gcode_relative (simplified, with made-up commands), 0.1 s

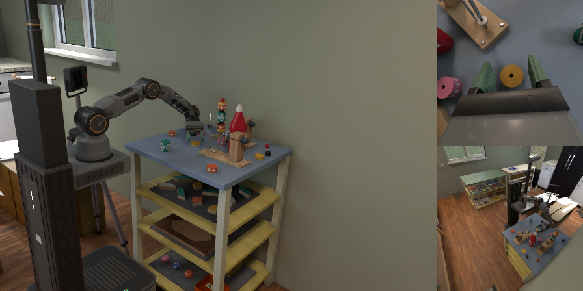R 548 -168 946, -54 -67 -51, -78 62 1, 62. Base. Camera -695 -1289 1527, 74 58 -35, 63 -78 6

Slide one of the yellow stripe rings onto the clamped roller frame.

G91 G1 X-0.2 Y0.2 Z-3.4
